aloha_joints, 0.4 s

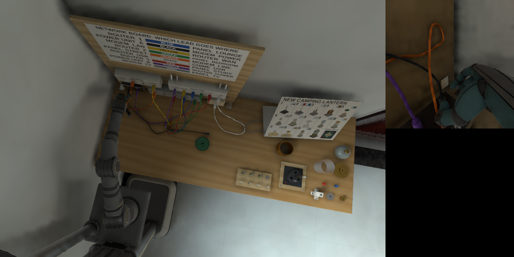R joints -14 53 -4 61 28 31 -120, 696 148 87, 69 -29 -66, 0 91 -41, 17, tips 14 19 90, 14 60 91, 6 36 62. Torso joints 504. Base. Camera 323 -300 1356, 19 2 -98, 18 -98 1
[-0.245, 0.924, -0.067, 1.063, 0.491, 0.536, -2.103, 0.21, 0.014, 0.019, 0.090, 0.014, 0.060, 0.091, 0.006, 0.036, 0.062, 0.504, 0.000, 0.000, 0.000]

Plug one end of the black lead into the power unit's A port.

[-0.241, 1.028, -0.078, 0.916, 0.482, 0.578, -2.080, 0.12, 0.015, 0.024, 0.091, 0.015, 0.055, 0.091, 0.006, 0.036, 0.062, 0.504, 0.000, 0.000, 0.000]
